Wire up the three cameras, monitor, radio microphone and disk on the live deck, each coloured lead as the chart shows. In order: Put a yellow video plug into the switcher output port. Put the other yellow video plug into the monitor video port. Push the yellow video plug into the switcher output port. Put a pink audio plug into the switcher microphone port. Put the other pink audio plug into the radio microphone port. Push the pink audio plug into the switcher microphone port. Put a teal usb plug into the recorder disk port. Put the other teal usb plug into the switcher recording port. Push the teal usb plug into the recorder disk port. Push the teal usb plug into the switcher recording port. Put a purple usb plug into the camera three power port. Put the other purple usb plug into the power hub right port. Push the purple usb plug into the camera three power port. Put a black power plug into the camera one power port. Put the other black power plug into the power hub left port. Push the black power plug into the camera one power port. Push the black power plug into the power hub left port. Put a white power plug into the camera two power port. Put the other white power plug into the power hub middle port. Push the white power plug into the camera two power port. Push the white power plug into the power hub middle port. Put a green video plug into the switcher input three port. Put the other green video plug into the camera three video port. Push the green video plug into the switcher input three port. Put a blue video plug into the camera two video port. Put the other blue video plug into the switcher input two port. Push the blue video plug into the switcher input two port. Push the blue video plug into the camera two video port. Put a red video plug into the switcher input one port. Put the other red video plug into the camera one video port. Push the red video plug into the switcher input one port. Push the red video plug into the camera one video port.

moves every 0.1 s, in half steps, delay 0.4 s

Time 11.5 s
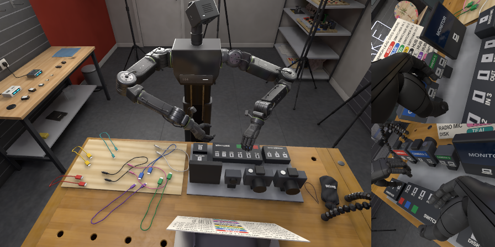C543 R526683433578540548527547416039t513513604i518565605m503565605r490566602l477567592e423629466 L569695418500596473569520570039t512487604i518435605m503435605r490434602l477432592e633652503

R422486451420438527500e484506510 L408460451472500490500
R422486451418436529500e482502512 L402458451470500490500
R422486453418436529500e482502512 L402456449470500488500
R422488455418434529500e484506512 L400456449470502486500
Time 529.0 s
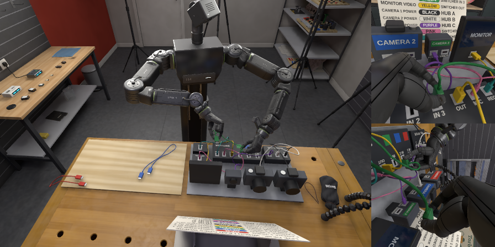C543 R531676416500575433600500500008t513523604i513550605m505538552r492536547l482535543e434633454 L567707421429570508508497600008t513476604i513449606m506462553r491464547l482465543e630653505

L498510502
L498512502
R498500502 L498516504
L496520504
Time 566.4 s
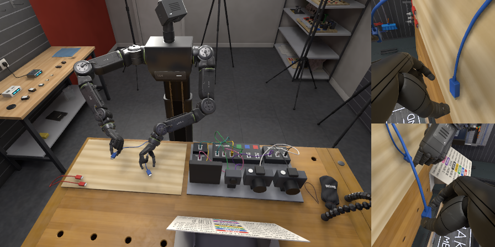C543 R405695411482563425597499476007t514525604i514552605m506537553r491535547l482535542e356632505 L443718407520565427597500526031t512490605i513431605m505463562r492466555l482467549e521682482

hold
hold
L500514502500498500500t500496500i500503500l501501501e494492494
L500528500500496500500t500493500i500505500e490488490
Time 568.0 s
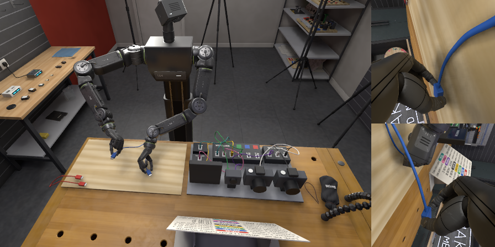C543 R405695411482563425597499476007t514525604i514552605m506537553r491535547l482535542e356632505 L442726406536564433588500547011t513477604i513444605m505463562r492466556l482468550e511681483

Lt502482494i503518493m500500497
Lt502481493i503518493r500500497l501500498
Lt502480493i503518493m500500497l501500498
Lr500500498
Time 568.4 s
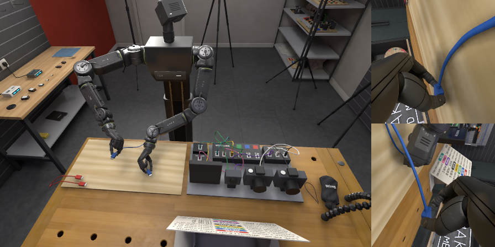C543 R405695411482563425597499476007t514525604i514552605m506537553r491535547l482535542e356632505 L442726406536565433588500547008t513476605i513447606m505463562r492466555l482468550e511679482

Lm500500497r500500498l500500498
Rt503518494i502481492r500501500 Lr500500498l500500498
hold
R506494504 L502486502m500500498r500500498l500500498
R510484510500502500500 L502466502
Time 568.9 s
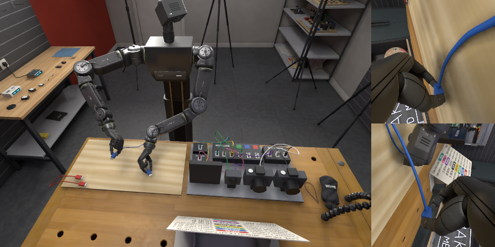C543 R405695411482563425597499476007t514525604i514552605m506537553r491535547l482535542e356632505 L442726406536565433588500547007t513475604i513448605m505463558r492466552l483467547e511679482

R516472514 L506436502500500506500
R522462520502502502500 L512404504502502512500m500499498r500499498l500499499e546478474
R526454524502502502500t500518494 L526388508506504528500e576480475
R530444526504504502500e500454502 L544386512514510548500e608486481
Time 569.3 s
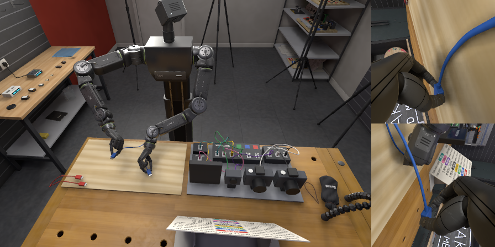C543 R405695411482563425597499476007t516525604i513552605m506537553r491536547l482535542e356632505 L442726406536565433588500547007t513475604i513448605m505463556r492467550l482467545e511679481

R534438528504504500500e500452504 L558392516522512564500e628492493
R536434530504504498500e500452506 L566396519529516572500e634486501
R538434532e500456508 L566394521539516572500e626472499
R538434532502504496500t499519494e500460508 L564392520547516568500r499499499l500499499e614454495
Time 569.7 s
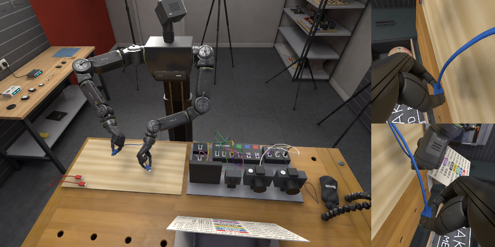C543 R408690414481564425597500475007t516525604i513552605m506537553r491536547l482535542e356629507 L443714407532567433588504546008t513475604i513448605m506462553r492466548l482467544e518677478

R538434532502504496500 L560390518558512562500
R538432532502504496500 L558388518566508555500
R538432532502502496500 L556388518572502549500
R538432532502502496500 L552388518576496543500
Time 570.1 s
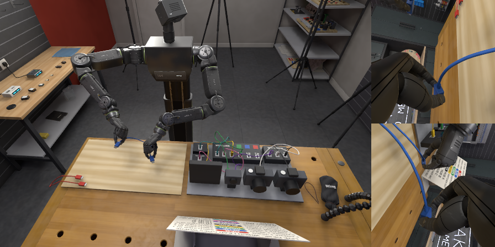C543 R413681418479565427596500473007t515525604i513552605m506537553r491536547l482535542e355622508 L451698409501582442586529543008t513475604i513448605m506462553r492466548l482466543e538675478

R538434532502502496500 L552392518578488539500
R536436532504502498500 L552394518578480535500
R534438530 L554398516574472533500
R532442526 L554402516570466533500
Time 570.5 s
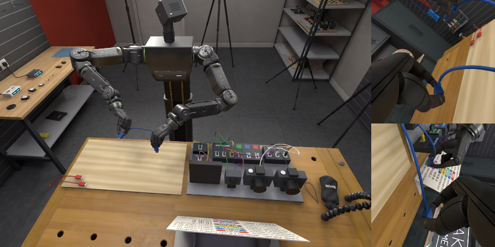C543 R419669424479566428596498471007t513525605i513552605m506537553r491536547l482535542e355614510 L460680414469592476576540552008t513475604i513448605m506462553r491465547l482465543e553664476

R528450524502502500500 L552412516562464530500
R524458520502502500500 L546424514552466528500
R518470516 L536444512538472520500
R510482510502500500500
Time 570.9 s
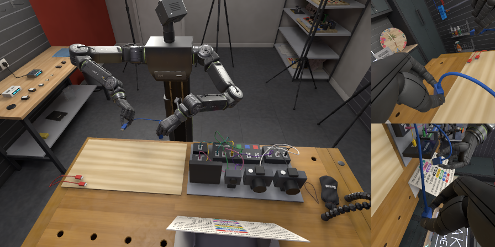C543 R424659428479568430595497470007t513525605i513552605m506537553r491536547l482535542e356609512 L467663417452587508562527574008t513475604i513448605m506462553r491465547l482465543e558658475

hold
L502494504504498502500
hold
R500498504
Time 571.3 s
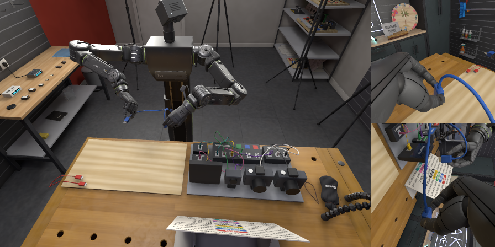C543 R428653431479568430595498469007t513525605i513552605m506537553r491536547l482535542e357606512 L473652419438576520545514588008t513475604i513448605m506462553r491465547l482465543e562656477

hold
hold
B501504504
B503514513
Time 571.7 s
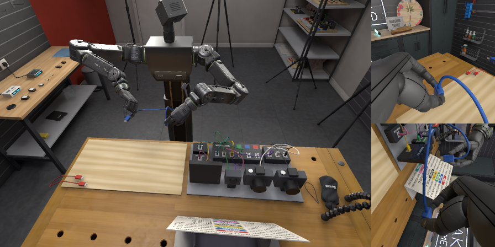C543 R428652431479569431595498469007t513525605i513552605m506537553r491536547l482535542e357605512 L474651420436574521542511590008t513475604i513448605m506462553r491465547l482465543e563655477

L504500500 B506528525
B508541536
B509552546
B510559553
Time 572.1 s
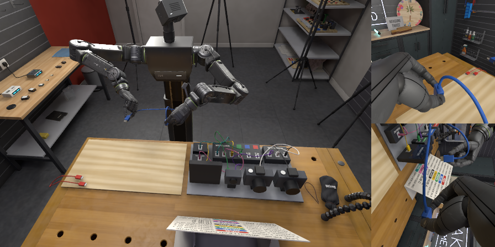C543 R429652431479569431595498469007t513525605i513552605m506537553r491536547l482535542e358605512 L475651420436574521542511590008t513475604i513448605m506462553r491465547l482465543e563655477

B511563556
B511564556
B510561554
B509554549
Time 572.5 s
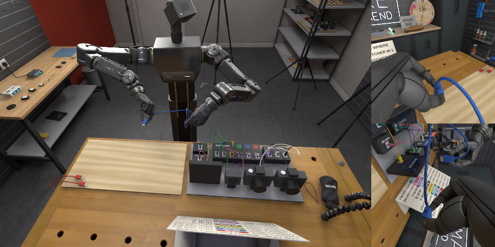C543 R456652423486569429598498478007t513525605i513552605m506537553r491536547l482535542e378605496 L503651416434574515533511594008t513475604i513448605m506462553r491465547l482465543e586656482

B508545541
B507534530
B504521518
hold
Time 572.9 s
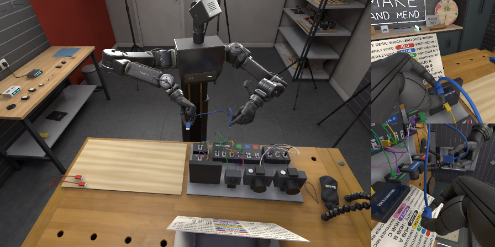C543 R509652416498569428600498496007t513525605i513552605m506537553r491536547l482535542e422605473 L557651417432573503516511598008t513475604i513448605m506462553r491465547l482465543e629655498

hold
hold
hold
hold
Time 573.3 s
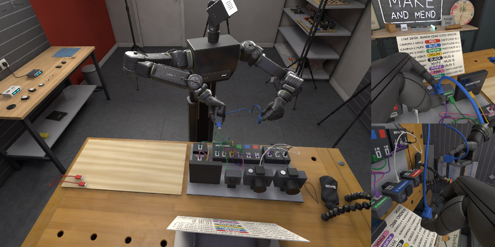C543 R533652416503569428600498503007t513525605i513552605m506537553r491536547l482535542e437605468 L581651421432573498509511599008t513475604i513448605m506462553r491465547l482465543e642655505

hold
hold
hold
hold
